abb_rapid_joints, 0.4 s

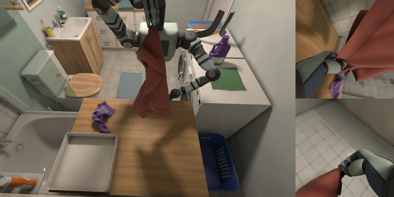R joints 159 25 74 82 45 1 -38, 532 -32 1602, 72 29 -63, 57 25 78, 0, tips 6 39 102, 17 38 104, 2 48 108, -11 38 103. L joints 72 35 51 107 -51 10 16, 469 -33 1059, 10 -90 42, -82 16 54, 0, tips 19 -57 95, 17 -69 108, 5 -30 100, -10 -56 103. Torso joints 839. Base. Camera 983 -41 1821, -58 -2 -81, -4 100 0
T_ROB_R: MoveAbsJ [159.0,24.5,74.3,81.6,45.4,0.9,-37.6], vmax, fine, tool0;
T_ROB_R: g_MoveTo 0.0;
T_ROB_R: Set_thumb [6.4,39.0,101.9];
T_ROB_R: Set_index [17.4,37.9,103.8];
T_ROB_R: Set_middle [2.2,47.6,107.7];
T_ROB_R: Set_ring [-10.5,37.7,102.6];
T_ROB_L: MoveAbsJ [72.2,34.6,50.8,107.1,-51.1,10.3,15.5], vmax, fine, tool0;
T_ROB_L: g_MoveTo 0.0;
T_ROB_L: Set_thumb [18.8,-57.3,94.6];
T_ROB_L: Set_index [16.5,-68.8,107.8];
T_ROB_L: Set_middle [4.6,-29.5,100.4];
T_ROB_L: Set_ring [-10.5,-55.8,102.6];
Set_torso [838.9];
Set_base [0.0,0.0,0.0];

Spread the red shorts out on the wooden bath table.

T_ROB_R: MoveAbsJ [159.1,24.5,74.3,81.5,45.4,0.8,-37.6], vmax, fine, tool0;
T_ROB_R: Set_thumb [18.8,74.5,76.4];
T_ROB_R: Set_index [15.1,16.8,90.2];
T_ROB_R: Set_middle [4.9,27.6,96.4];
T_ROB_R: Set_ring [-10.5,37.6,102.6];
T_ROB_L: Set_thumb [18.2,-71.6,81.9];
T_ROB_L: Set_index [16.4,-55.4,107.0];
T_ROB_L: Set_middle [5.0,-25.1,97.5];
T_ROB_L: Set_ring [-10.4,-55.8,102.6];
Set_base [-0.1,0.0,0.0];
